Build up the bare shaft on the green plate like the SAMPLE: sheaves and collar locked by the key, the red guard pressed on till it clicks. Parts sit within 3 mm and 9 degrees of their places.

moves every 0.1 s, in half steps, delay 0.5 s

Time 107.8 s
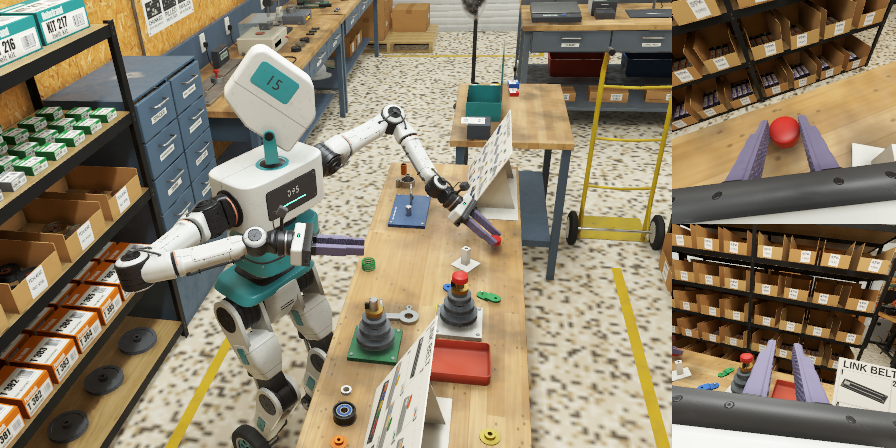C531 R503714578599510495495500400025e363714565 L615790693570560461451500413043e535708773

L429450402500552500500
L422452410499554501500
L416452423499554501500
L415452433500552500500e496458459
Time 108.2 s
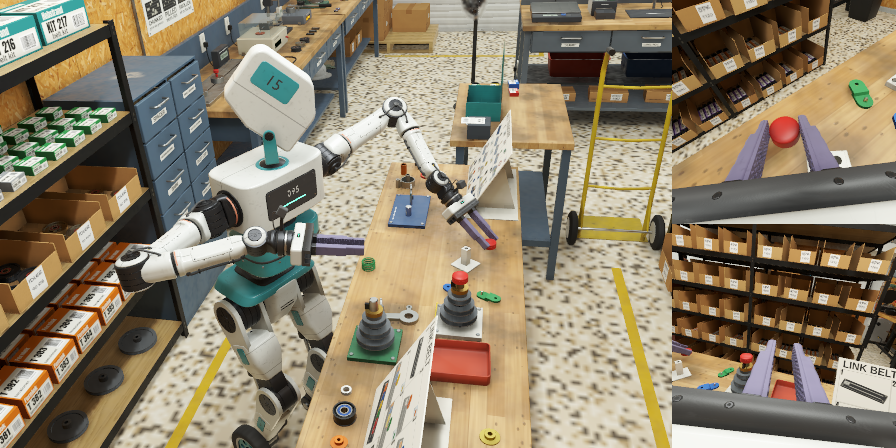C531 R503713577599510495495500400025e363714565 L604781672553560440425500434043e537697766

L413450441500552500500e495462461
L411452450499552501500e497468465
L410452463499552501500
L412452473499552501500
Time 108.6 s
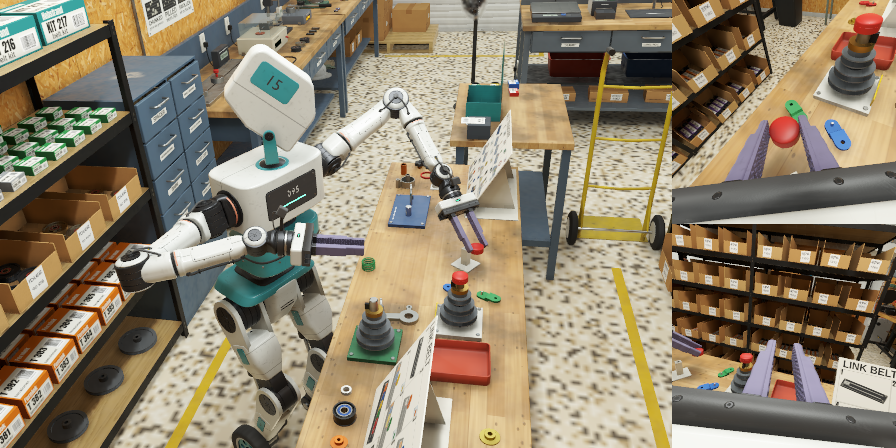C531 R503714578599510495495500400025e363714565 L587770652525560424405500469043e538686755

L418454478500550500500
L424460483500546500500
L438468488499536501500
L457478494499526501500e507506493
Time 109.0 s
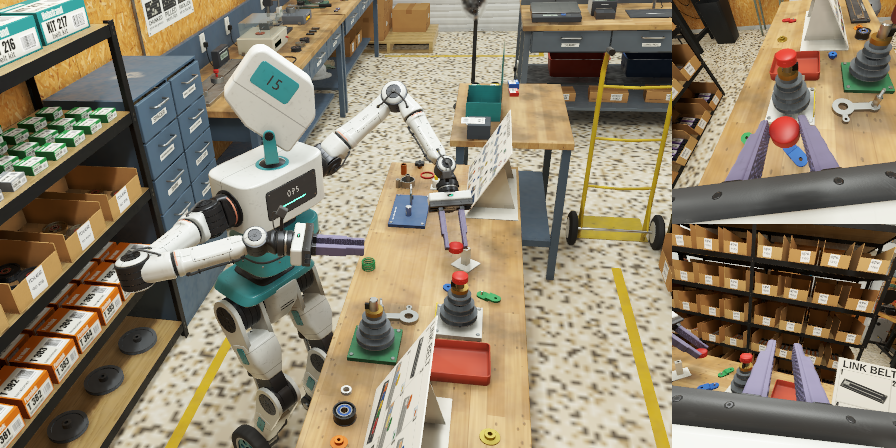C531 R503713577599510495495500400025e363714565 L567759641494560420400500508043e537678747

L479488497500514500500e506510500
hold
hold
hold
